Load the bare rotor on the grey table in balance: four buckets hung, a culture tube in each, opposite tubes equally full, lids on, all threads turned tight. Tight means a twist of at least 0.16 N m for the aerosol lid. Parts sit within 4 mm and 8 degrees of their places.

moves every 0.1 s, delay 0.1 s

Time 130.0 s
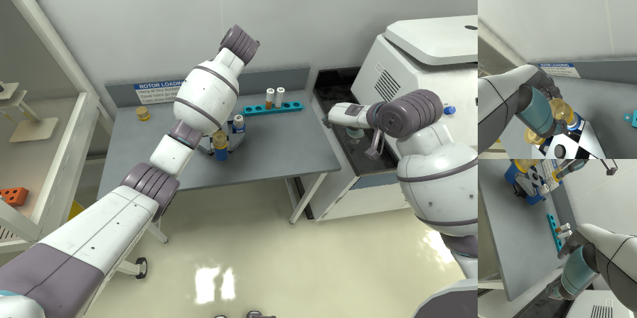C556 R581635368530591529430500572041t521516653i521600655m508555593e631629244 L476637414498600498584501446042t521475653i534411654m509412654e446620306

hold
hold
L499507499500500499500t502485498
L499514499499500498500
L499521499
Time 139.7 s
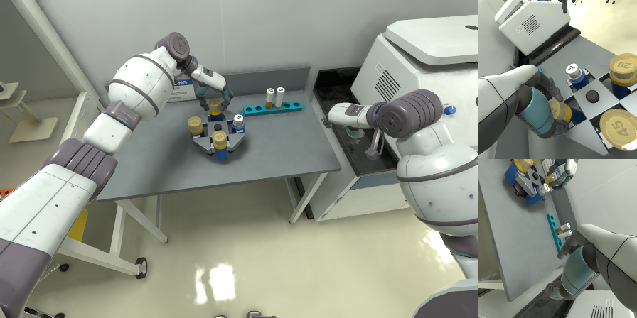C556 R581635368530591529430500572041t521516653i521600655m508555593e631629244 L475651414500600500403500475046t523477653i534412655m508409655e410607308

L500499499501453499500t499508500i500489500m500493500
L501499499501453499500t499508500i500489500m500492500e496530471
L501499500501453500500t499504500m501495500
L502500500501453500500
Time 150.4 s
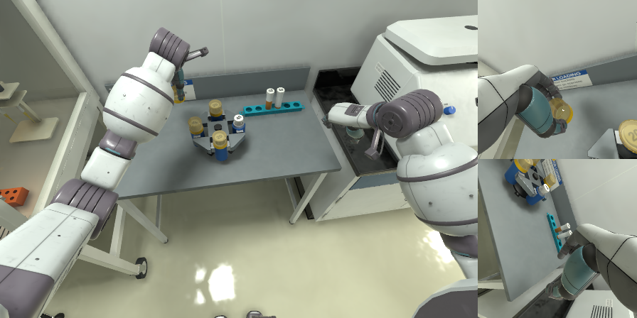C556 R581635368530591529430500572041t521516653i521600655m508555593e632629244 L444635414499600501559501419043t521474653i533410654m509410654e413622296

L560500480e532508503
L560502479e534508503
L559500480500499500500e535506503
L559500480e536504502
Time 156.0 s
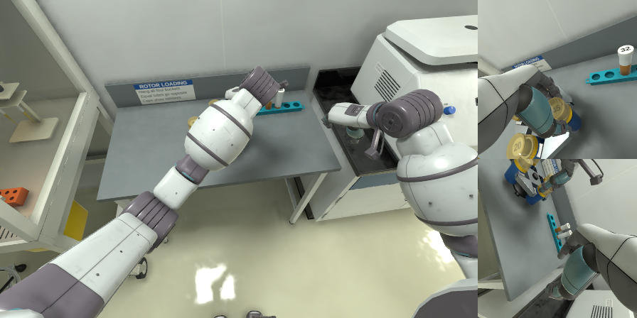C556 R581635368530591529430500572041t521516653i521600655m508555593e632629244 L499650396500600500561500421045t521476653i534411655m509409655e445633293

L500500500500508500500t501493499i499504499m500506499
L500500500500521500500t501488498i499507499m500508498
L499501500500535500500t501486497i499507499m500507498
L499501500500547500500t500486497i499507499m500508498e447495496
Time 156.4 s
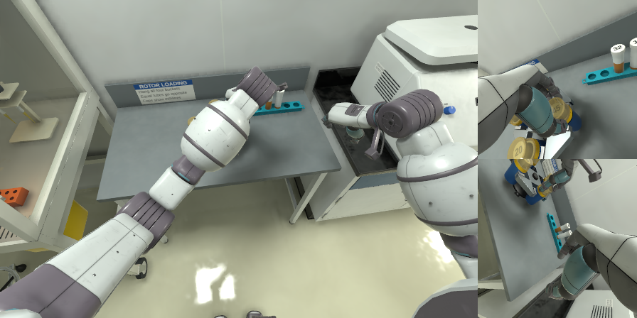C556 R581635368530591529430500572041t521516653i521600655m508555593e631629244 L499650396500600500550500413043t522474653i534411654m509411654e440633292

L498501500500553500500t500486497
L498501500499555500500
L499502500499554499500
L499502500499551498500
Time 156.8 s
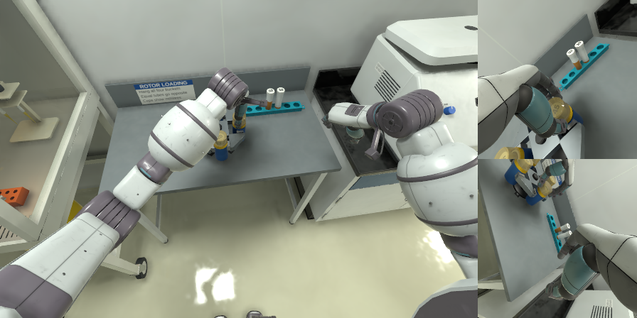C556 R581635368530591530430500572041t521516653i521600655m508555593e632629244 L499650397498600500479500402042t522474653i534411654m509411654e419629292

L498502500499549499500
L498502501499549499500
L498502501498548499500
L499502501498547499500
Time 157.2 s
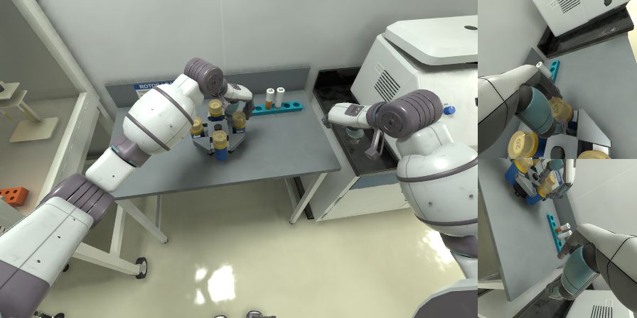C556 R581635368530591529430500572041t521516653i521600655m508555593e632629244 L499650397499600501419499442042t522474653i534411654m509411654e408618298

L499503501498547500500t500488498m500507498
L499502501499544500500t500495499i500503499m500503499
L499502501499539501500t500501500i500499500m500499500
L499502501499526501500
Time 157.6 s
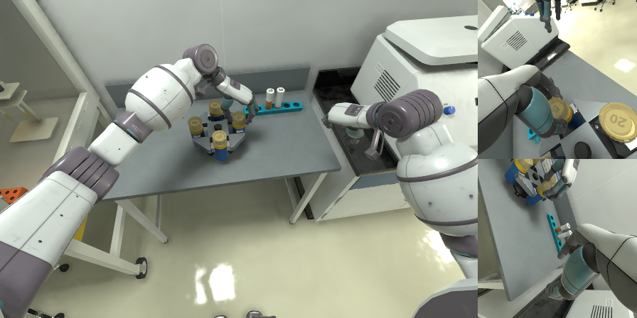C556 R581635368530591529430500572041t521516653i521600655m508555593e632629244 L499650397500600501400500505043t522474653i534411654m509411654e413608310

Li500499500m500499500
L499501500499492500500t499501500m500499500
L500500499500476500500t499502500i500498500m500498500
L500501499500464500500t500506500i499494500m500494500
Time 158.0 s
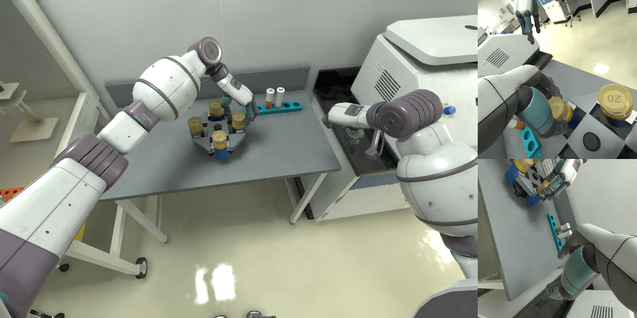C556 R581635368530591529430500572041t521516653i521600655m508555593e631629244 L499650397500600500402500522046t522476653i534409654m509409654e417604313

L500500499501456499500t500509500i499489500m500492500e484533468
L500499499501452499500t500507500i500492500m500493500e491538464
L501500499501452499500i500497500
L501499500502452499500t500501500m500499500
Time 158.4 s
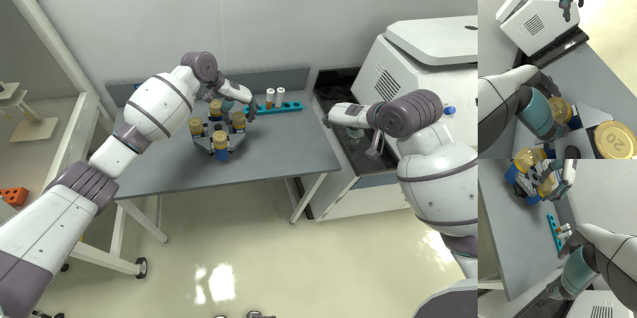C556 R581635368530591529430500572041t521516653i521600655m508555593e632629244 L499651396499600499407499463063t522484653i533400654m509401655e411616301

L501500500502451500500
L501500499501451500500
L502499500501453500500
L502499500501454500500t500499500e533517492
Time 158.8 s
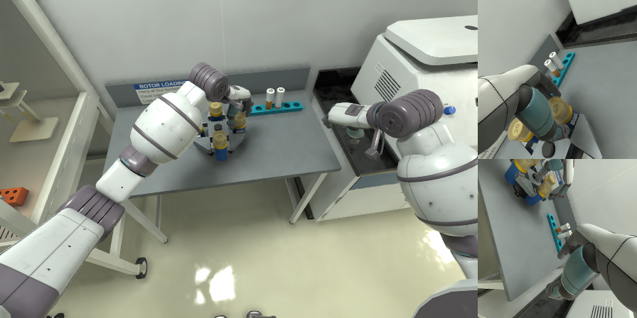C556 R582635368530591529430500572041t521516653i521600655m508555593e632629244 L499651396500600499454499411064t522485653i533400654m509400655e415627292

L502499500501452501500t500496500i500504500m500504500
L501499500501448501500t500495500i500505500m500505500e549509502
L502500500501451501500t500495500i500505500m500505500
L502499500501458502500t500496500i500505500m500505500
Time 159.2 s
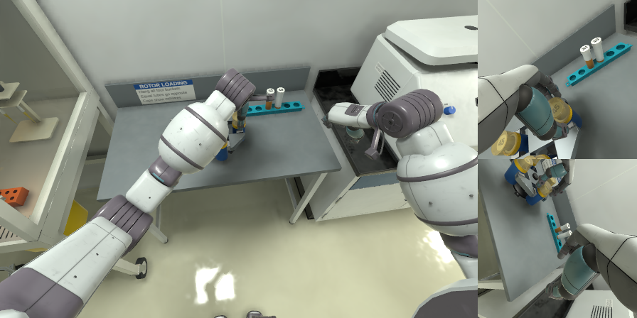C556 R581635368530591529430500572041t521516653i521600655m508555593e632629244 L499651397502600499523499403058t522482653i533403654m509403655e432633290

L501500499500472502500t500496500i500505500m500505500
L501500499500487502500i500505500m500505500
Lt500497500i500505500m500505500
Lt500496500i501504500m500501500
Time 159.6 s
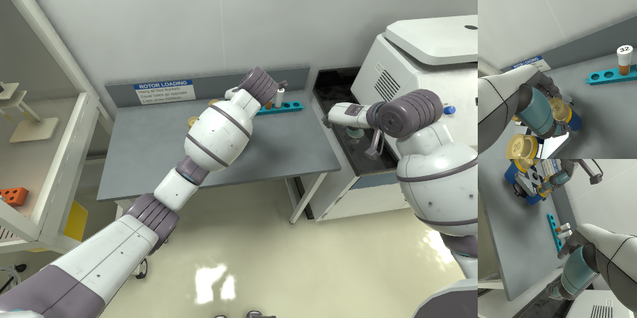C556 R581635368530591529430500572041t521516653i521600655m508555593e631629244 L499651397501600500561500421048t522477653i533409654m509409655e445633292

Lt499500500i501500500m500501500
L500500500500507500500t500495500i500502500m500503499
L500501500500520500500t500490498i499504499m500506498e475501498
L499501500500534500500t501486498i499507499m500507498
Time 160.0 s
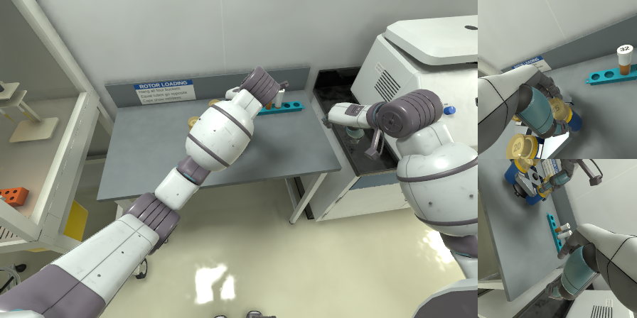C556 R581635368530591529430500572041t521516653i521600655m508555593e631629244 L499650397500600500558500419045t522476653i534411655m509410655e445633292

L498501500499546500500
L498501500499552500500t500486498i499507499m500508499e443490498
L498502500500554500500m500508498
L498502500500554499500
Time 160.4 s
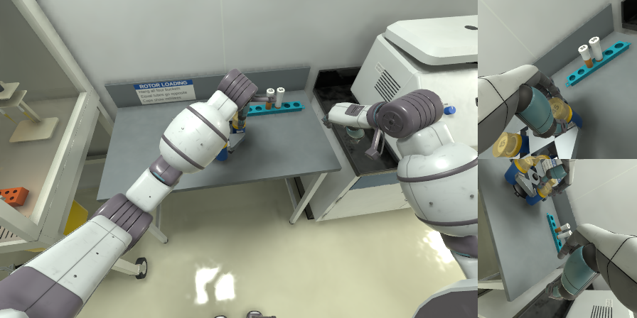C556 R581634368530591530430500572041t521516653i521600655m508555593e632629244 L499650397498600499501499400043t522475653i534412655m509411655e426631291

L498502501499552498500
L498502501498550499500
L498502501499549499500
L498502502499548499500
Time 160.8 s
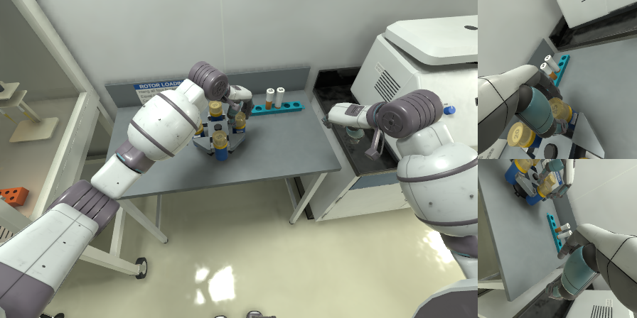C556 R581635368530591529430500572041t521516653i521600655m508555593e632629244 L499650396498600500432499427043t522475653i533412655m509411654e410621296

L498503502498547499500
L499503502498547500500
L499502502499544500500t500494499i500503499m500503499
L499502502499540500500t500501500i500499500m500500501
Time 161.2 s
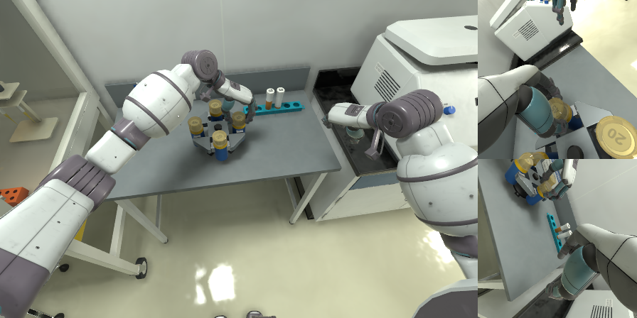C556 R581635368530591529430500572041t521516653i521600655m508555593e632629244 L499650397500600501401500488043t522475653i533412655m509412654e411610307

L499502502499528500500m500499500
L500502501499512501500
L499501500499494501500t499501500i500499500m500499500
L499500500500477500500t499501500i500499500m500498500
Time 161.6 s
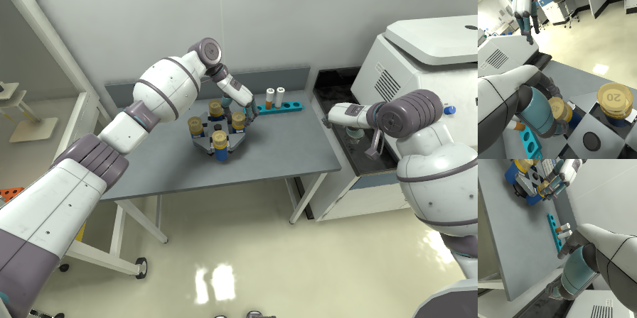C556 R581635367530591529430500572041t521516653i521600655m508555593e631629244 L499651396500600500404500528046t523477653i534410655m509410655e418604314

L499500500500465500500t500505500i500494500m500494500
L500500499500457499500t499507500i500491500m500491500e480529470
L501499499501454499500i500492500m500492500
L501501499501453499500e490529469
